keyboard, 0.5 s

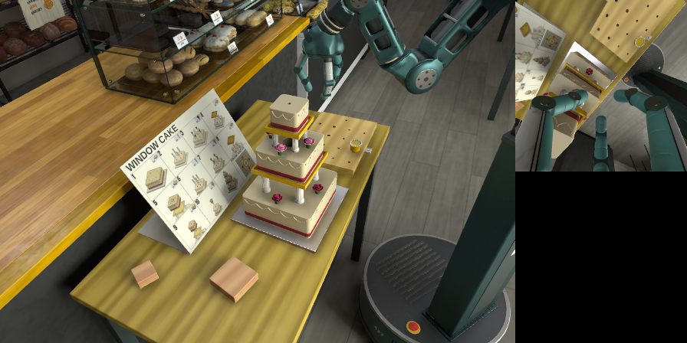R 127 464 852, 0 100 0, 93 0 -37, 46, tips 0 -31 152, 27 16 151, -27 16 151. Base. Camera 782, -5 65 76, 100 7 0

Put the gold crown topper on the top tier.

> d62 f82 w59 e6 z2 thumb 0 1 0 index -1 0 0 middle 1 0 0
